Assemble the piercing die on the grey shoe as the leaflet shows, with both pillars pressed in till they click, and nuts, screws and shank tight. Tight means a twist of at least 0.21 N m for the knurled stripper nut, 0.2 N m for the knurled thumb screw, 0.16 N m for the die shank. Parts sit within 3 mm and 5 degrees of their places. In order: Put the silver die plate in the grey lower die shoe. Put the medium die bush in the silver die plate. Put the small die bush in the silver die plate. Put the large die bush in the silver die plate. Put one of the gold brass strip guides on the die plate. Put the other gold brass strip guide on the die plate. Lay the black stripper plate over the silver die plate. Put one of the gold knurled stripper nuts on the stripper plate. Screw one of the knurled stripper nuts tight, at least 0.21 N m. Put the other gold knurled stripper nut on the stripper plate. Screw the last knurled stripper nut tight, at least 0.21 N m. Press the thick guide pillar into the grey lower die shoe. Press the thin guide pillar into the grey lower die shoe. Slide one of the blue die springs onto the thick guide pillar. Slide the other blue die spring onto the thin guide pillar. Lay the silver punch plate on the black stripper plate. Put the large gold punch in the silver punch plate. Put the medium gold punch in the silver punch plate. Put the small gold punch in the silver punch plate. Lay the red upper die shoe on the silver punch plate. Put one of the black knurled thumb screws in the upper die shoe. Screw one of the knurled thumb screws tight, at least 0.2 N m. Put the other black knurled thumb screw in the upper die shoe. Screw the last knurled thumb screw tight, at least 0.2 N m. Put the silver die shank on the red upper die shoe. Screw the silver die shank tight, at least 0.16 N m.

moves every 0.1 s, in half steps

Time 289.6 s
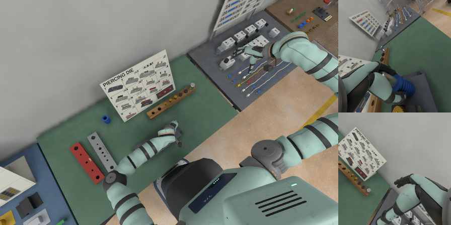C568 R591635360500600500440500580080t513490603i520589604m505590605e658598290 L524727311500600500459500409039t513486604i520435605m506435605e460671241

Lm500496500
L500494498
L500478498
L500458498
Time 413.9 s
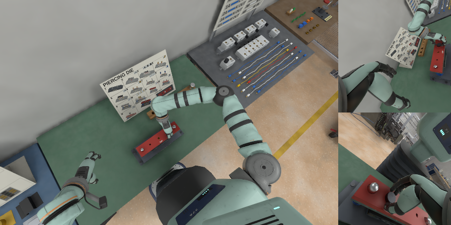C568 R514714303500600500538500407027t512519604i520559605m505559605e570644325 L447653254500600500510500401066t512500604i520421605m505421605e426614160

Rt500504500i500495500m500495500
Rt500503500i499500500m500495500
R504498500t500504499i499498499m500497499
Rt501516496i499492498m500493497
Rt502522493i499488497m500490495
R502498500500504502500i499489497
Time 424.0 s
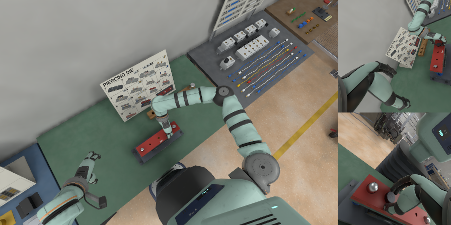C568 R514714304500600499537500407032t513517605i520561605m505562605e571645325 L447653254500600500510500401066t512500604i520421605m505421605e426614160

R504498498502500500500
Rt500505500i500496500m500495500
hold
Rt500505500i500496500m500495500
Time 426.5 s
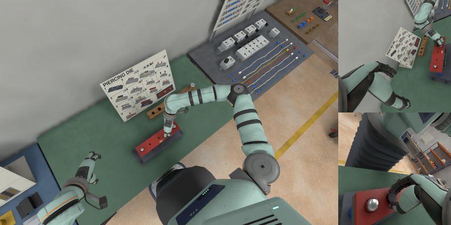C568 R515714304500600500474500404016t504526603i521552604m507557605e586644327 L447653254500600500510500401066t512500604i520421605m505421605e426614161

R502498500500500500500t520528487
hold
Rt521529486
hold
Rt522529486i496487495m497480491
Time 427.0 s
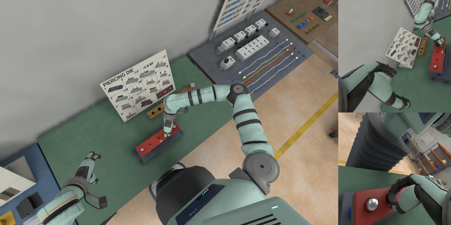C568 R515714304500600500475500403016t505526603i521552604m508557605e586644327 L447653254500600500510500401066t512500604i520421605m505421605e426614161

R502498498500500500500
hold
hold
hold
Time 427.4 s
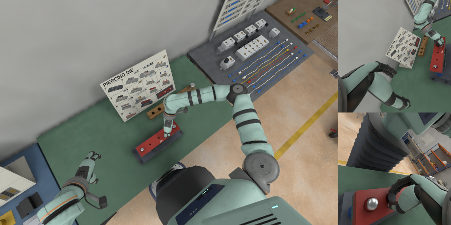C568 R515714304500600500476500403017t511525604i521552604m508557605e586644327 L447653254500600500510500401066t512500604i520421605m505421605e426614161

Rt513521493i497491497m497486494
Rt493503499i500499500m499497499
R502496506t484482507i502506502m501505502
Rt485480506i502506501m502507501
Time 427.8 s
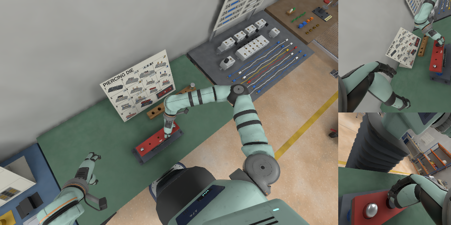C568 R516714303500600499475500403000t521541599i520551604m507555605e586644327 L447653254500600500510500401066t512500604i520421605m505421605e426614161

Rt487480505i502505500m502506501
Rt487480504i501504500m501505500
Rt487472504i500507500m500506500
Rt487469505i499506501m498503500
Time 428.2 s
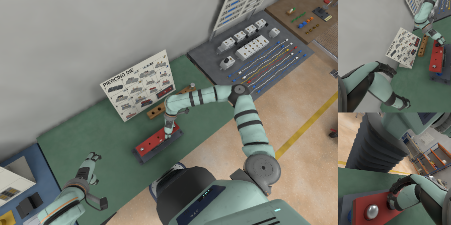C568 R516713303500600500475500403013t518534600i521558604m508562605e586644327 L447653254500600500510500401066t512500604i520421605m505421605e426614161

Rt487467504
Rt487468503i499502501
R494504504500496500500t492481500m499499500
R496498498500486500500t503504500i500501500
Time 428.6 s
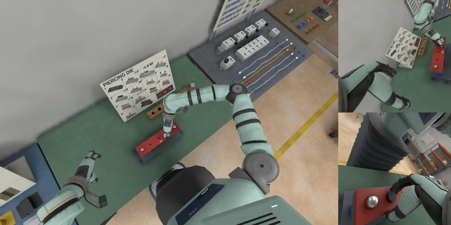C568 R515715305500600500477500403045t506503604i520561605m506562605e585644327 L446653255501600500510500401066t512500604i520421605m505421605e426614161

R500494494502468502500t506512501
R502494494502448502500t506512501
R502496496500436500500t503507500
R500498500500432500500
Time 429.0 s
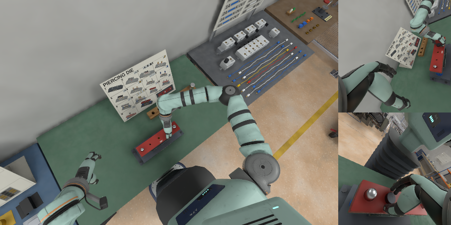C568 R515714304499600500517500401033t512516604i520562605m506562605e577646326 L447653254500600500510500401066t512500604i520421605m505421605e426614160

R500498500502440500500e448496490
R502498500502468498500
R502496498500490498500
R504498498500498500500
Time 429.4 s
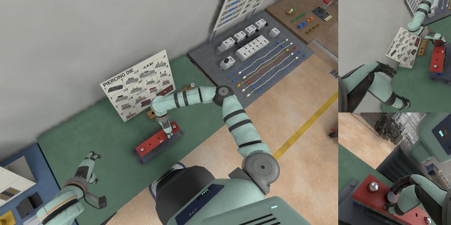C568 R514714304500600500538500407032t512517604i520562605m506562605e571645325 L447653254501600500510500401066t512500604i520421605m505421605e426614160

Rt500503500i500496500m500496500
Rt500504500i500495500m500495500
Rm500495500
Rt500504500i500495500m500495500
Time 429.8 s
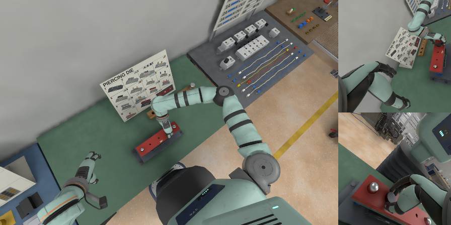C568 R515714304500600500538500407024t512520604i520557605m506557605e571645325 L447653254500600500510500401066t512500604i520421605m505421605e426614160

Rt500504500i500495500m500499500
Ri500499500
Rt501507498i499497499m500495498
Rt502518494i498491497m499489496
Rt502521492i498488496m499488495
Rt502521493m499488495
R502496500500506500500
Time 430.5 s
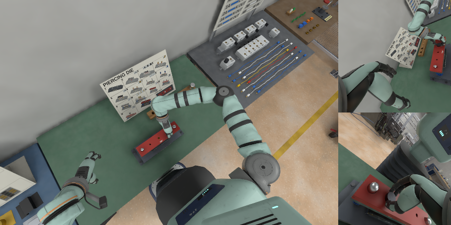C568 R515714304500600500538500407019t513524604i520555605m505556605e571645325 L447653254500600500510500401066t512500604i520421605m505421605e426614160

R502496500500518500500
R502496502500530500500i498488497m500488496
R502496504500534500500t502523492i498487496m500487495
R502496504500534502500t504525490i498486495m499485494
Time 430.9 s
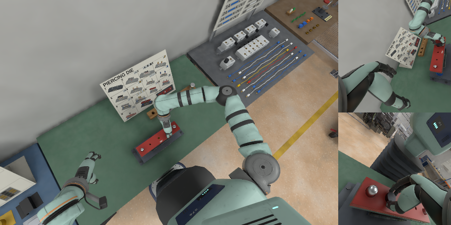C568 R515714304500600500520500402019t510524604i520555605m506556605e575645326 L447653254500600500510500401066t512500604i520421605m505421605e426614160

R502496504500536502500t506528488i497485494m499483492
R504496504500536500500m499482492
R502496504500536500500t509527489
R502496504502536500500t511526489e528490504
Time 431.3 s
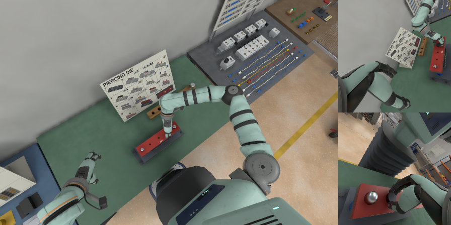C568 R515714304500600500493500400017t506526603i521554605m507557606e581646327 L447653254500600500510500401066t512500604i520421605m505421605e426614161

R504496502502536502500
R504496502500532502500t515527488m497481491
hold
R500496504500508500500t518527488m498480491
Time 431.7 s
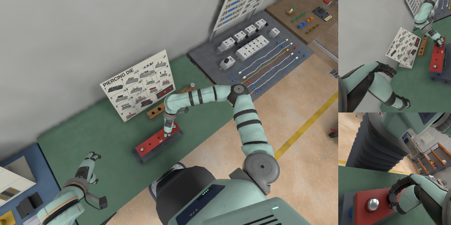C568 R516714304500600500474500403016t503526603i520552604m504558606e586644327 L447653254500600500510500401066t512500604i520421605m505421605e426614161

hold
Rt519527488
R502498500500500500500
Rt520528487
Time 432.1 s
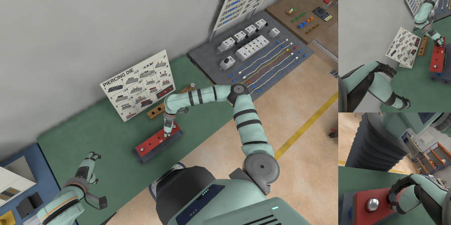C568 R516714304500600499474500403016t504526603i520552604m506557606e586645327 L447653254500600500510500401066t512500604i520421605m505421605e426614161

hold
Rt521528487
R502498500500500500500
Rt522528486i497487495m498479490
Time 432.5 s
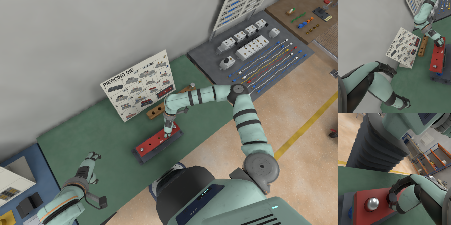C568 R516714304500600499475499403016t505525603i521552604m506557606e586645327 L447653254500600500510500401066t512500604i520421605m505421605e426614161

hold
hold
Rt504522490
Rt491508498i499491497m499486494
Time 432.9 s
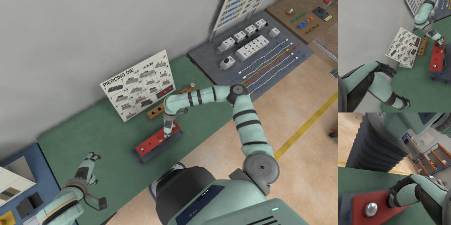C568 R515714303500600499475499403000t526547594i518546602m505550603e586645327 L447653253500600500510500401066t512500604i520421605m505421605e426614161

Rt490504500
Rt491505499i499491497m499486495
Rt494504498i499492497m499487494
Rt493493502i500500501m500495497
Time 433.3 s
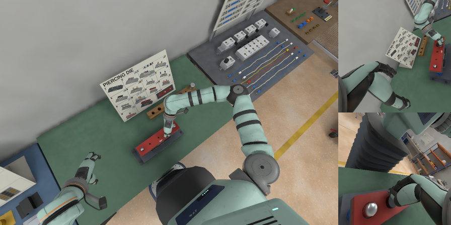C568 R515714303500600499475499403000t525546596i519546603m504551605e586645327 L447653254500600500510500401066t512500604i520421605m505421605e426614161

Rt492476507i501513503m501507500
Rt492467507i501520503m501514500
Rt491472506i501521502m501514501
Rt490472504i500512500
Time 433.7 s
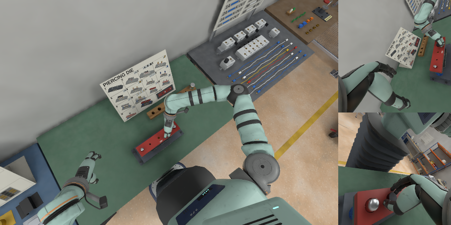C568 R516714304500600499474499403034t517518603i520565606m505564605e586645327 L447653254500600500510500401066t512500604i520421605m505421605e426614161

Rt493488501i500504499m500504500
R502496496t497497501i500499500m500500499
Ri500499500m500499500
R500494496502502502500t500503501i500499499
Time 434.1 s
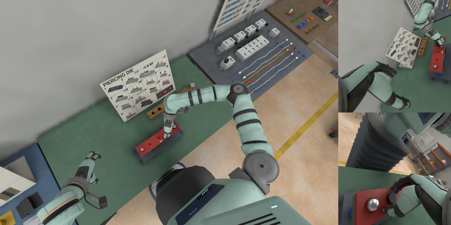C568 R515714304500600499474500403042t513512604i520566606m505566605e586644327 L447653254500600500510500401066t512500604i520421605m505421605e426614160

R496496498502504502500i500499499
hold
hold
hold
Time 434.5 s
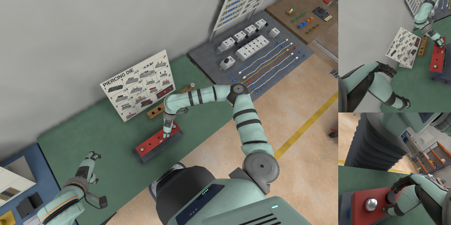C568 R515714304500600500473500404040t513513604i520565605m506566605e586644327 L447653254500600500510500401066t512500604i520421605m505421605e426614161

hold
R502478498
R502460498
R504456498
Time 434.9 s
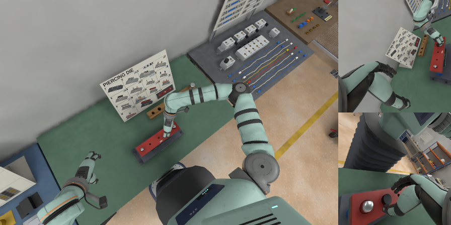C568 R515709304499600500473500404039t513513604i520565605m506566605e587642328 L447653254500600500510500401066t512500604i520421605m505421605e426614160

R502462498
R502476500
hold
hold
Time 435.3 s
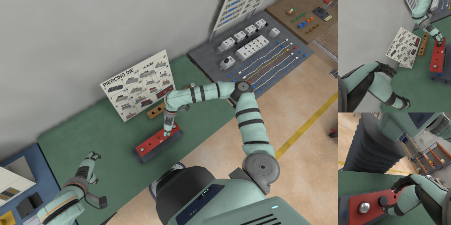C568 R515705304500600500473500404039t513513604i520565605m506566605e588639328 L447653254500600500510500401066t512500604i520421605m505421605e426614161

hold
R502496498 L502496498
R502486496e504514498 L502486496e498496502
R502470498e510520494 L502468496500500502500e496486504
R502456498e510512490 L504454498e496476506
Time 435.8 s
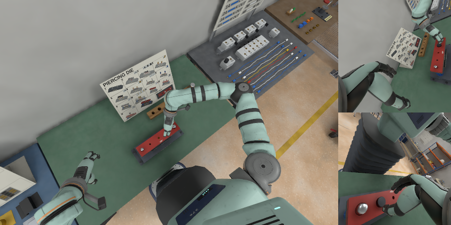C568 R515702304499600500473500404039t513513604i520565605m506566605e589641327 L447650254500600500510500401066t512500604i520421605m505421605e426613160

R504450498e508502490 L504450498e496472508
R504452498e504494490 L504452498e496472506
R502458500e500490490 L502456500e496470506
R500470500e498492490 L500468502e496472504
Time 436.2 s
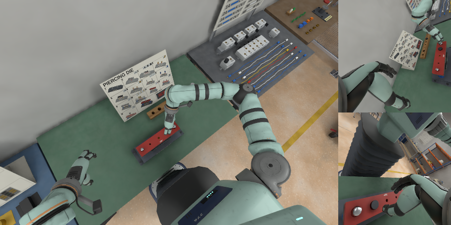C568 R515691304500600500473500404039t513513604i520565605m506566605e591640325 L447639254500600500510500401066t512500604i520421605m505421605e425606161

R500484500e498502492 L500484500e496484504
Re500510494
R502500498
hold
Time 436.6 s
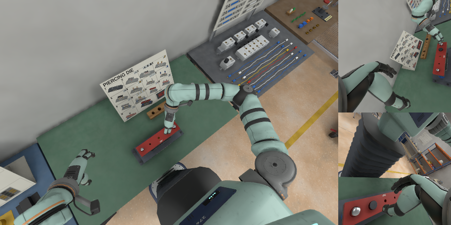C568 R515690304500600500473500404039t513513604i520565605m506566605e591641324 L447638254500600500510500401066t512500604i520421605m505421605e425604162

hold
R506484506500506500500t500499500i500501500m500501500
R510474518500512500500
R516476534500522500500
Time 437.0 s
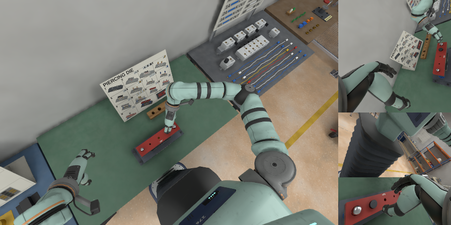C568 R515688306500600500468500405040t513513604i520566605m506566605e592639324 L447638254500600500510500401066t512500604i520421605m505421605e425604161

R520484546500530500500
R524492554500534500500
R525498558500536500500
R523502558500538500500
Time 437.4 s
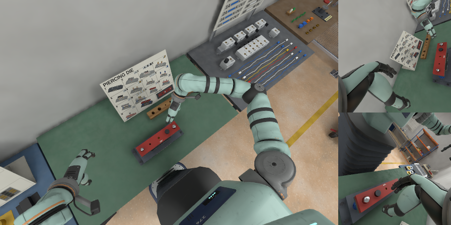C568 R520686318500600500446500416041t513512604i520566605m506566605e601637324 L447638254500600500510500401066t512500604i520421605m505421605e425604161

R524506556500536500500
R524508556502536500500
R524512556502538500500
R522514556500538500500
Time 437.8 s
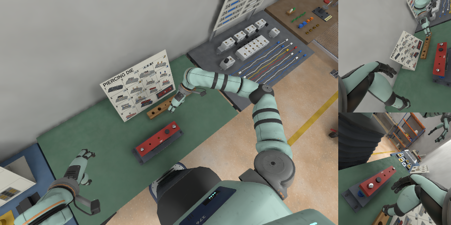C568 R525689331500600500424500435041t513512604i520566605m506566605e608637323 L447638254500600500510500401066t512500604i520421605m505421605e425604161

R524516556500536500500
R523518558502536500500
R523520558502536500500
R522522556502536500500
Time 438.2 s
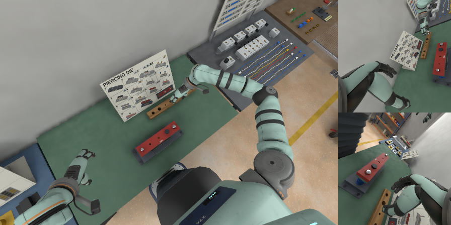C568 R529693344500600500409500458041t513512604i520566605m506566605e612638322 L447638254500600500510500401066t512500604i520421605m505421605e425604162

R522526556502538500500e510504496
R522530556502538500500e504508498
R524534556502536500500e500514498
R524540556500536500500e498516496
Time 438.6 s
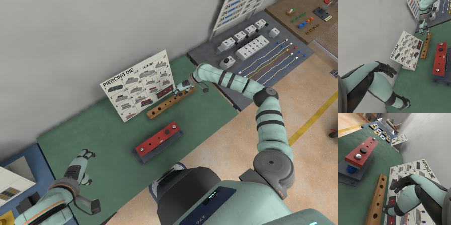C568 R534701357500600500401500485041t513512604i520566605m506566605e614640321 L447638254500600500510500401066t512500604i520421605m505421605e425604162

R522546556502536500500
R522556556502538500500
R522566554502536500500
R518576544502530500500
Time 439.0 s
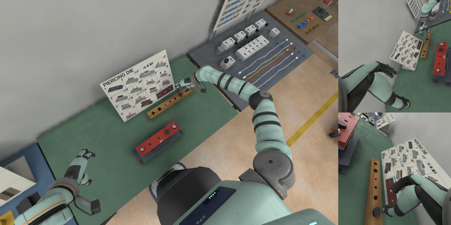C568 R539713370500600499401500513041t513512604i520566605m506566605e610647320 L447638254500600500510500401066t512500604i520421605m505421605e425604162

R512580532502522500500
R506566516502512500500
R502544504
R500520500502502500500
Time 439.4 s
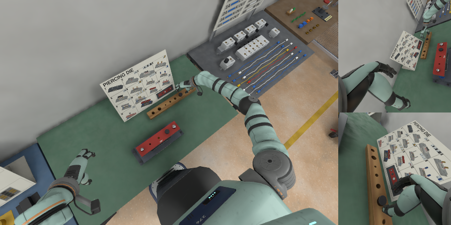C568 R541728375500600499403500524041t513512604i520566605m506566605e604656318 L447638254500600500510500401066t512500604i520421605m505421605e425604162

hold
R500496496502500500500
hold
hold
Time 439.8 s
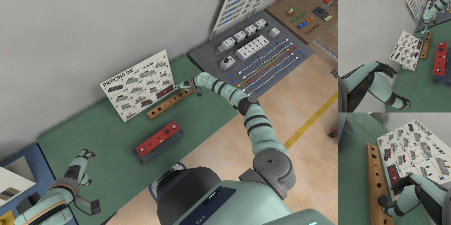C568 R541729375500600500403500524041t513512604i520566605m506566605e604656318 L447638254500600500510500401066t512500604i520421605m505421605e425604161

hold
hold
hold
R498496498
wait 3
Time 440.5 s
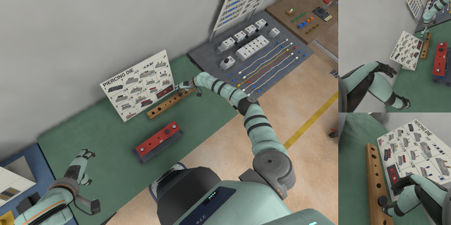C568 R540729375500600500403500524041t513512604i520566605m506566605e603656318 L447638254500600500510500401066t512500604i520421605m505421605e425604162

R500504498
R500516498t500503500i500498500m500497500
R500524498i500499500m500499500
R500528498t500507499i500497500m500497499
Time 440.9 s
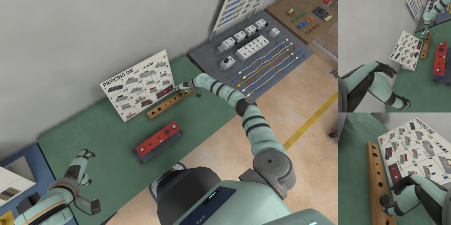C568 R540732375500600500403500524038t513514604i520565605m506565605e601658317 L447638254500600500510500401066t512500604i520421605m505421605e425604162

R502526498t500503500i500497500m500497500
R502518496t500503500i500498500
R502508496t500499500
Rt500502500i500499500m500499500
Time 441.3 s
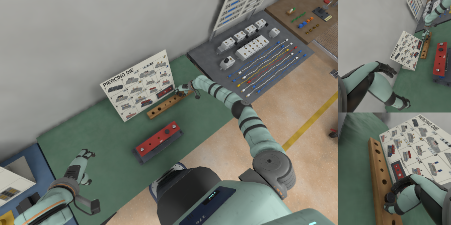C568 R540737374500600500403500524032t513518604i520563605m505562605e598661316 L447638254500600500510500401066t512500604i520421605m505421605e425604162

Rt500499500 L502498498
Rt500501500i500498500m500497500
Rt500504500i500496500m500495500
R500496498m500495500
Ri500496500m500495500
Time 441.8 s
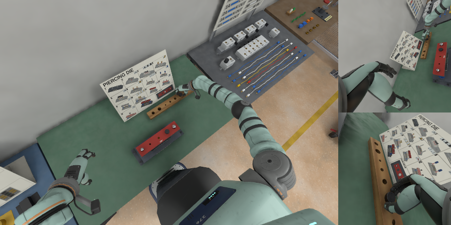C568 R540737374500600500403500524025t513520604i520559605m505558605e598661316 L447638254500600500510500401066t512500604i520421605m505421605e425604162

Rt499503500i500496500m500495500
Rt499499500i501496500m500499500
Ri500496500
Rt500503500i500501500m500498499
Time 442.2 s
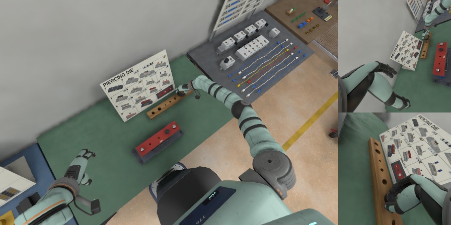C568 R540737374500600500403500524023t513519604i520555605m505556606e598661316 L447638254500600500510500401066t512500604i520421605m505421605e425604162

Rt501508499i499500500m500496499
Rt501506499i500501500m500497499
Ri500498499m500496499
Rt500505499
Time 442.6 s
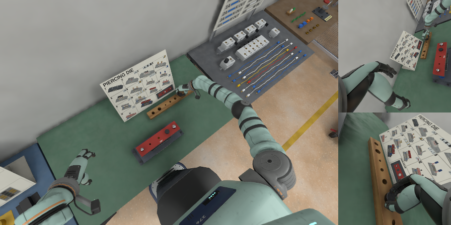C568 R540737374500600500403500524021t513521604i520556605m506555605e598661316 L447638254500600500510500401066t512500604i520421605m505421605e425604162

hold
hold
R502482498
R500464498t500506499
R500444496500498500500e532462514
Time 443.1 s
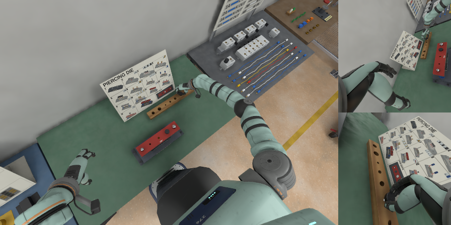C568 R540732374500600500403500524021t513521605i520556605m506555606e600659317 L447638254500600500510500401066t512500604i520421605m505421605e425604162

R498428490500494500500t500507499i500498500e536452516
R488422472500484500500m500495499
R478424456500472502500i499497500
R472436448500466502500
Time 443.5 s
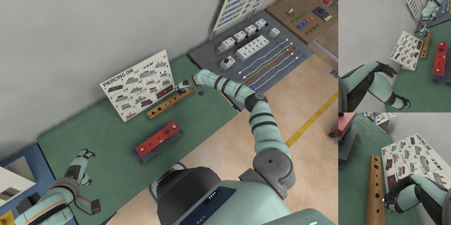C568 R537717368500600501400500509021t513522605i520556605m506555606e608650319 L447638254500600500510500401066t512500604i520421605m505421605e425604162

R470448446498464500500t500507498
R470458446498462500500
R468466444498462500500
R468470444498462500500
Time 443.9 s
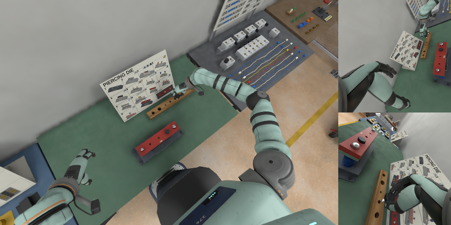C568 R530709356500600501402500481021t513522604i520556605m506555606e609646320 L447638254500600500510500401066t512500604i520421605m505421605e425604162

R470472444500462500500
R470476444500462500500
R470478446498464500500e474492508
R470478446498464500500
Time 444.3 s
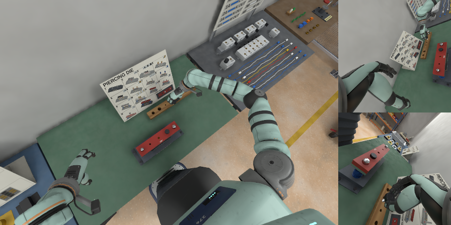C568 R524705345500600501411500455021t513522604i520556605m506555606e605645322 L447638254500600500510500401066t512500604i520421605m505421605e425604162

R470480444500462500500
R472484446500464500500
R470484446498464500500
R470486446498464500500
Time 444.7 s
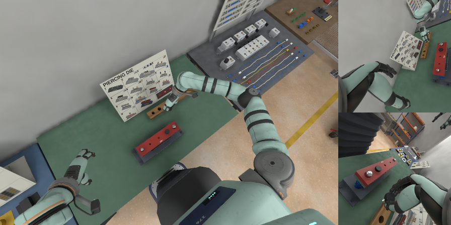C568 R517702333500600500427500432021t513522604i520556605m506555606e599645323 L447638254500600500510500401066t512500604i520421605m505421605e425604162

R472488446500464500500
R472488446500464500500
R472488446500464500500
R472490446500464500500
